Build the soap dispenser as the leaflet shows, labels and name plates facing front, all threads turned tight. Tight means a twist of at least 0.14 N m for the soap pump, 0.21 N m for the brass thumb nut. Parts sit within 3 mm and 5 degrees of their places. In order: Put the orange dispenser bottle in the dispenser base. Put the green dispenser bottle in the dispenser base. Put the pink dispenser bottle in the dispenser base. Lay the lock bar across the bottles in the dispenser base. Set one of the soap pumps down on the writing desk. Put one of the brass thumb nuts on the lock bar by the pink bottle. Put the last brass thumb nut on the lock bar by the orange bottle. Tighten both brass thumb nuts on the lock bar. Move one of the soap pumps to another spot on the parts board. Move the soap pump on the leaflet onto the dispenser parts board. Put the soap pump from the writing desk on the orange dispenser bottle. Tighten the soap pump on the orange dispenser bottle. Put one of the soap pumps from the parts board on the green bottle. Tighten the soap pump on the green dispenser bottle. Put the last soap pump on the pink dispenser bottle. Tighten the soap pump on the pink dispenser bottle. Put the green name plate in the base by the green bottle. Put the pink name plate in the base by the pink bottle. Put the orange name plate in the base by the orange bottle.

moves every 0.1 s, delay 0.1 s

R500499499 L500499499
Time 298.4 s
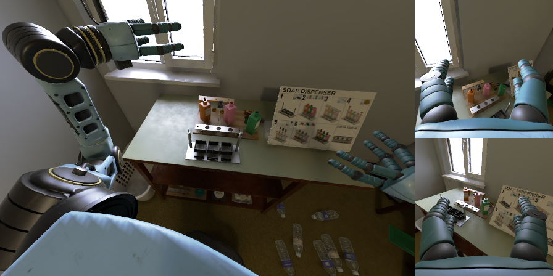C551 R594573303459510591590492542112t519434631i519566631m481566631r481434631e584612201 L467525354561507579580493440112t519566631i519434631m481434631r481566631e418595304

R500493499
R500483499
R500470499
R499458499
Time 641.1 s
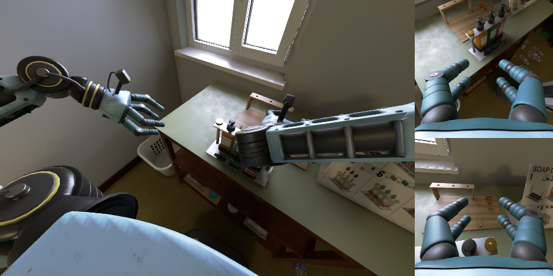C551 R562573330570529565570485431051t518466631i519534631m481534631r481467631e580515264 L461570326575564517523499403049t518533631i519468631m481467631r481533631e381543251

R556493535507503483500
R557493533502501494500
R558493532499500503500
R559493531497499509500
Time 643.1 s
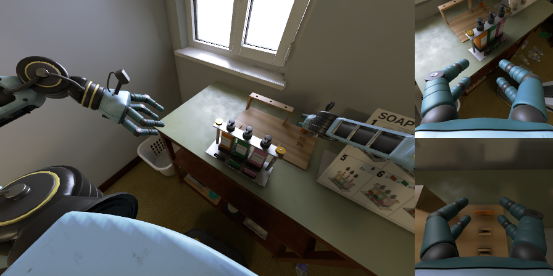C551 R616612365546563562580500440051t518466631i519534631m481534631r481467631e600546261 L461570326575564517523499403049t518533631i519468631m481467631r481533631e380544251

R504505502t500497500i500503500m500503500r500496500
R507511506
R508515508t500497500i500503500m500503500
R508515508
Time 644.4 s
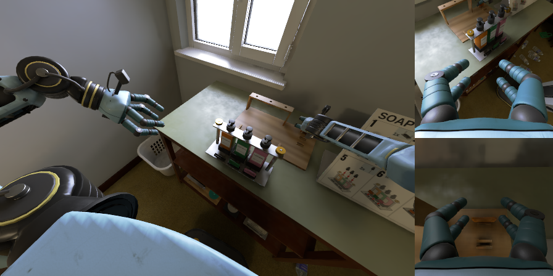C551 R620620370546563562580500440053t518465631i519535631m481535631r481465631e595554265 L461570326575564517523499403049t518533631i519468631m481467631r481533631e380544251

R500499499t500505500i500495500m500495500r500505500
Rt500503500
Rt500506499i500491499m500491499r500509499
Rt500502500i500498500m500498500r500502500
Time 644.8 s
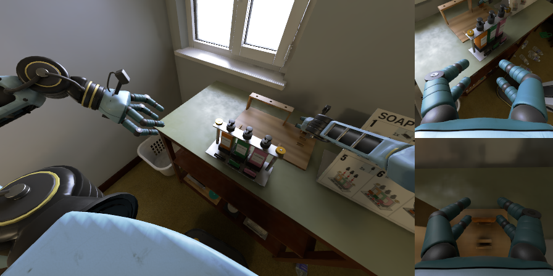C551 R620620370546563562580500440043t518471631i519530631m481530631r481470631e595554265 L461570326575564517523499403049t518533631i519468631m481467631r481533631e380544251

Rt500499500
Rt500498500
Ri500502500r500502500
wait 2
R500488499m500498500r500503500
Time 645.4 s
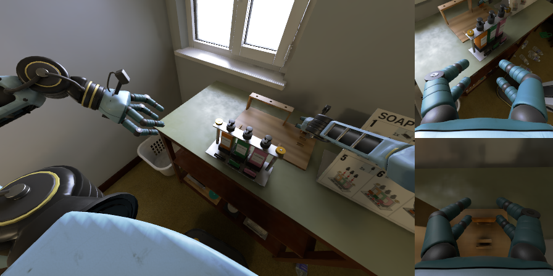C551 R620620370546563562580500440041t518471631i519529631m481530631r481470631e595554265 L461570326575564517523499403049t518533631i519468631m481467631r481533631e380544251

R500475498
R497460497
R493451496m500497499
R490443495r500503499
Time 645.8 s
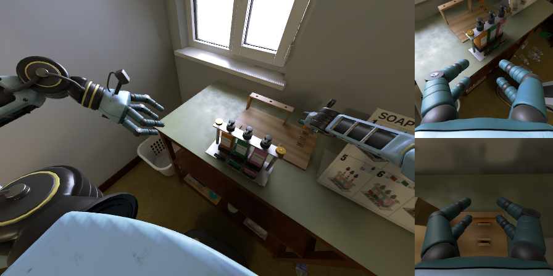C551 R619610369546563562580500440042t518471631i519529631m481530631r481470631e597549264 L461570326575564517523499403049t518533631i519468631m481467631r481533631e380544251

R488438494
R486436494m500497499e502465490
R484437493e499466490
R476441490m500496500r500504499
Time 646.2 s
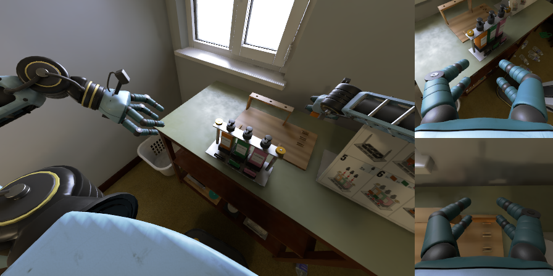C551 R614588368546563563580500440042t518471631i519529631m481530631r481471631e600537260 L461569326575564517523499403049t518533631i519468631m481467631r481533631e380543251

R467448487
R456463482
R447477479
R442489477500499500500m500495499
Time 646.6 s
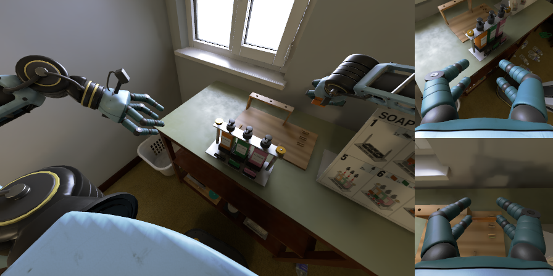C551 R602572363546563563580500441042t518471631i519529631m481530631r481471631e599526256 L461569326575564517523499403049t518533631i519468631m481467631r481533631e380544251

R439496477r500504500
R439500477
R438500476499499501500e481486508
R438500476
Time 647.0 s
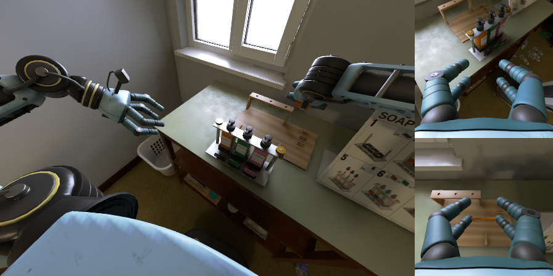C551 R580570355546562563581500441042t518471631i519529631m481529631r481470631e596521256 L461569326575564517523499403049t518533631i519468631m481467631r481533631e380544251

R438500476
R438500476m500495499
R439500476
R439500476499499500500r500505499
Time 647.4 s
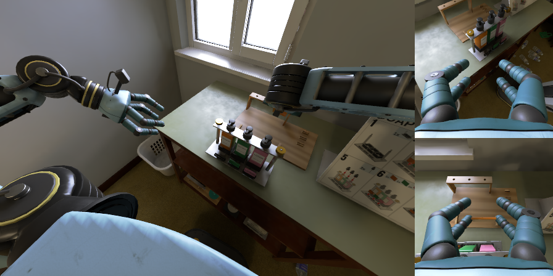C551 R558570346545563563581500442042t518471631i519529631m481529631r481470631e588516259 L461569326575564517523499403049t518533631i519468631m481467631r481533631e380544251

R439500476m500495500
R438501476
R439502476
R441509477499499501500r500505499
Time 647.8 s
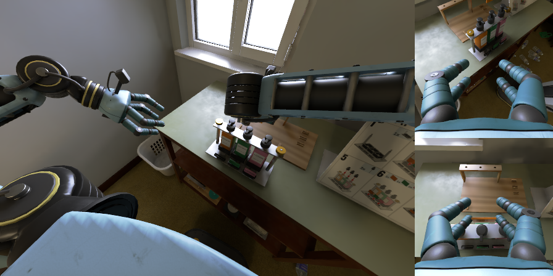C551 R536570338545563564582500443042t518471631i519529631m481529631r481471631e577514264 L461569326575564517523499403049t518533631i519468631m481467631r481533631e380543251

R445519479
R454534482m500494499r500506499
R465547486
R476556489
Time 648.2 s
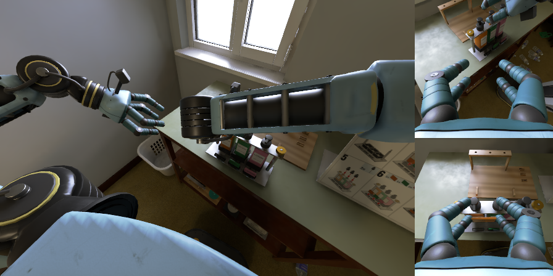C551 R518578331544564563582499443042t518471631i519529631m481529632r481471631e562516269 L461569326575564517523499403049t518533631i519468631m481467631r481533631e381543252

R483560492
R486560493m500494498e485545517
R489558495e494556517
R494550500500499501500e501558514
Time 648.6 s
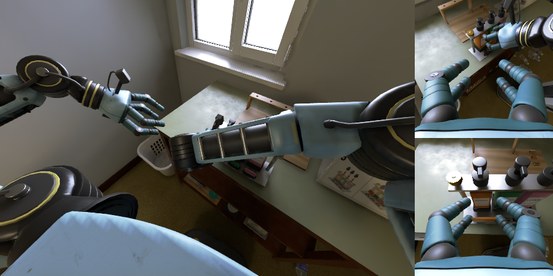C551 R511600328544564563582499443042t518471631i519529631m481529631r481471631e553528275 L461569326575564517523499403049t518533631i519468631m481467631r481533631e381543252

R501539506e507548508
R507527511m500494499e508534504
R510518513e507524502
R508510509e505514501
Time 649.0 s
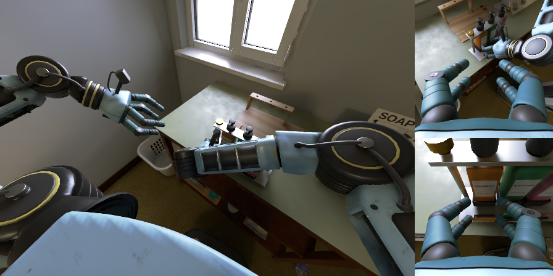C551 R511614331544564563583500444042t518471631i519529631m481529631r481471631e554545278 L461569326575564517523499403049t518533631i519468631m481467631r481533631e381543251

R505504504
hold
Rr500507499
hold
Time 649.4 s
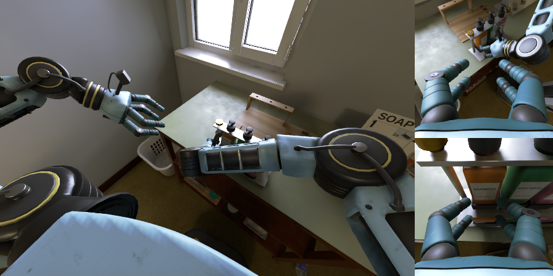C551 R512616333543564563583500444042t518471631i519529631m481529631r481471631e556549279 L461570326575564517523499403049t518533631i519468631m481467631r481533631e381543251

Rm500493499
R501501499
R502503499500499500500
R502505499
R501505499
R500505499
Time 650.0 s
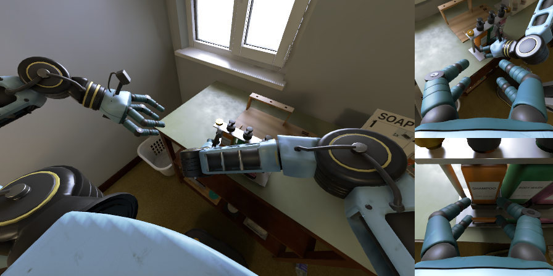C551 R513617333543564564583500444042t518471631i519529631m481529631r481471631e556550279 L461570326575564517523499403049t518533631i519468631m481467631r481533631e381543251

R500505499m500493500
R500505499
R501505499
Rm500493499
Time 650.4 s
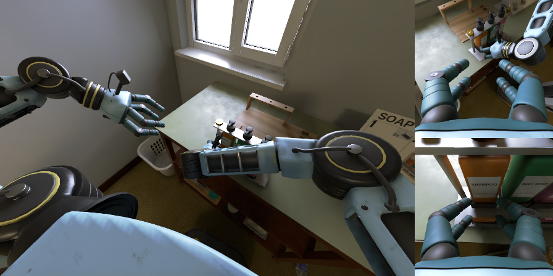C551 R513619333543564564583500445042t518471631i519529631m481529632r481471631e556551279 L461570326575564517523499403049t518533631i519468631m481467631r481533631e381543251

hold
hold
Rt500495500i500505500m500498499r500502499
Rm500499499r500501499
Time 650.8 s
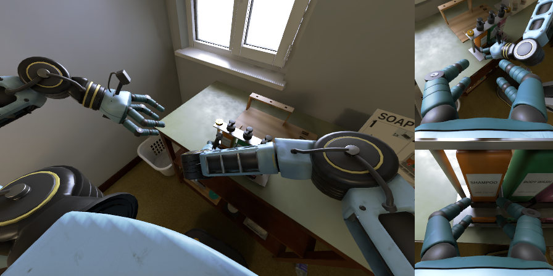C551 R513620333543564564583500445042t518471631i519529631m481529632r481471631e556551279 L461570326575564517523499403049t518533631i519468631m481467631r481533631e381543251

Rm500500498r500501499
Rm500500499r500500499
Rm500501499
Rr500499500
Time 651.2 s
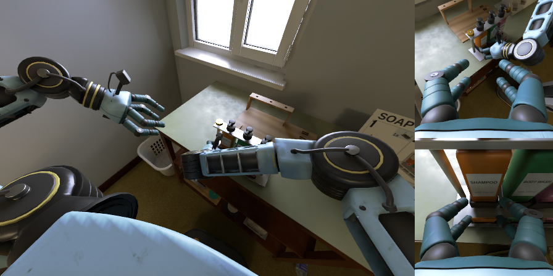C551 R513620333543564564583500445051t518466631i519533631m481530631r481470630e556551279 L461570326575564517523499403049t518533631i519468631m481467631r481533631e381543251

Rm500501500r500498500
Rm500502500r500497500
Rm500502501r500497501
Rm500502501
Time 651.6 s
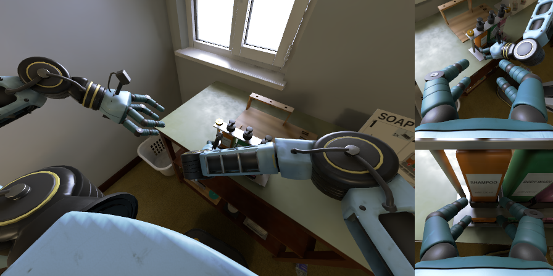C551 R513620333543564564583500445051t518466631i519534631m481531630r481468630e556551279 L461570326575564517523499403049t518533631i519468631m481467631r481533631e381543251

R500499498t500498500i500502500m500503501r500497501
hold
R499497497m500502500
R498496496
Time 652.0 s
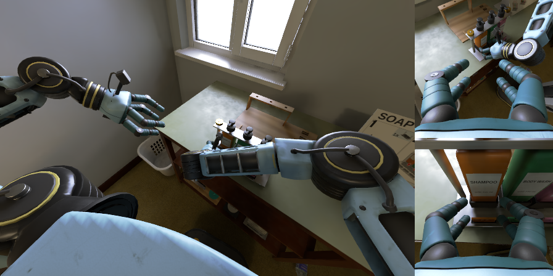C551 R513620333543564564583500445053t518465631i519535631m481534631r481465631e556551279 L461570326575564517523499403049t518533631i519468631m481467631r481533631e381543251

R497493494
R495489491
R493485488
R492481485
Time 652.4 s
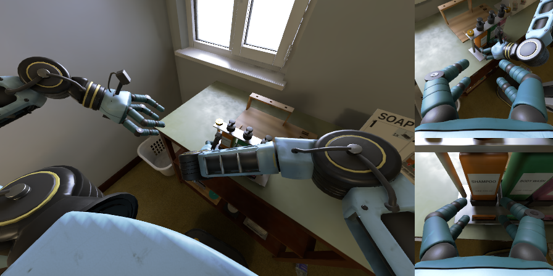C551 R512618331543564564583500445054t518465631i519535631m481535631r481465631e555550279 L461570326575564517523499403049t518533631i519468631m481467631r481533631e381543251

R493479482
R499472476
R506467470
R512465467
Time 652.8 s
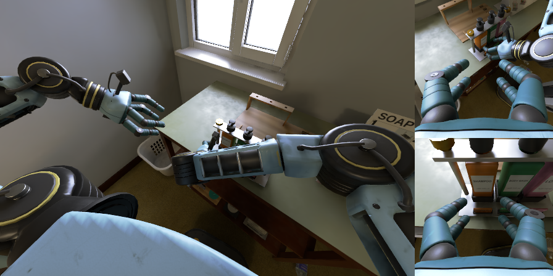C551 R509610325542564564583500445054t518464631i519535631m481536631r481465631e556546278 L461570326575564517523499403049t518533631i519468631m481467631r481533631e381543251

R515467468
R513472474e513480495
R510479480e506479495
R506488488e501483496
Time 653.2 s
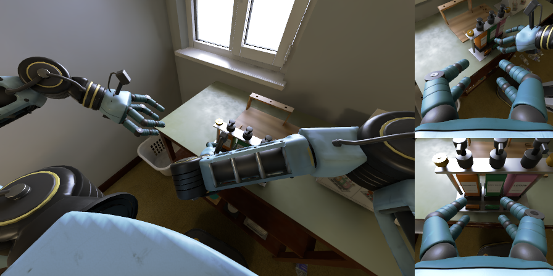C551 R514599314542564564584501445055t518464631i519535631m481536631r481465631e563539277 L461570326575564517523499403049t518533631i519468631m481467631r481533631e380544252

hold
hold
hold
hold
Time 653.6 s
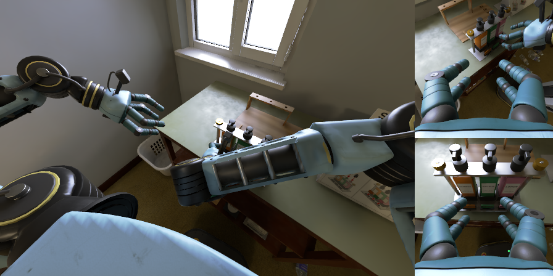C551 R515595312542564564583500445055t518464631i519535631m481536631r481465631e564534276 L461569326575564517523499403049t518533631i519468631m481467631r481533631e381543252

hold
hold
hold
hold
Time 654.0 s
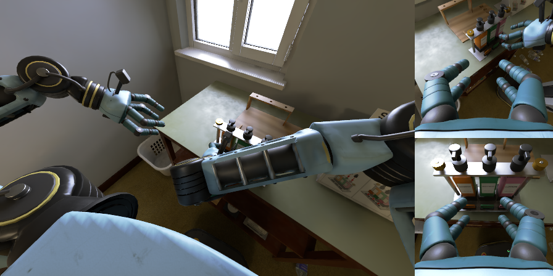C551 R515595312543564564583500445055t518464631i519535631m481536631r481465631e564534276 L461569326575564517523499403049t518533631i519468631m481467631r481533631e381543252

hold
hold
hold
hold
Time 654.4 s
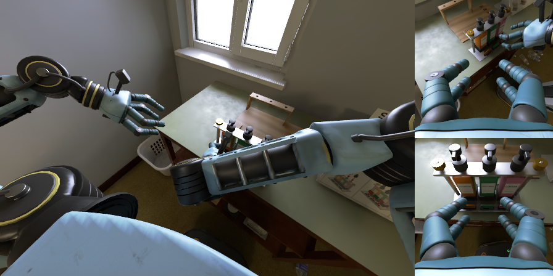C551 R515595312543564564583500445055t518464631i519535631m481536631r481465631e564534276 L461569326575564517523499403049t518533631i519468631m481467631r481533631e381543251

done
